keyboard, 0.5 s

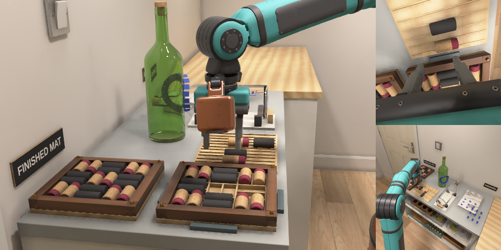R 63 336 877, 0 100 0, 98 0 -19, 57. Camera 405, -1 32 95, 100 3 0

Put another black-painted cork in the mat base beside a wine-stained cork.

> d21 f14 w32
